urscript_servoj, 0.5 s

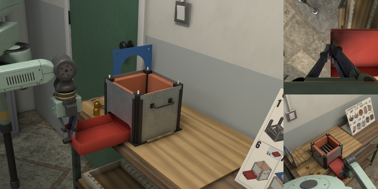R joints 111 98 -74 134 -72 95 -100, 471 -220 39, 1 1 -100, 82 57 2, 3. Torso joints 608. Base. Camera 691 -1162 600, 1 92 -39, 100 0 4
servoj([1.9404, 1.7189, -1.2863, 2.3378, -1.2585, 1.6532, -1.7482])
rq_move(250)
set_torso([0.608])
set_base([0.000, 0.000, 0.0000])

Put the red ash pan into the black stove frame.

servoj([1.8988, 1.7202, -1.2902, 2.3169, -1.2678, 1.6450, -1.7578])
rq_move(255)
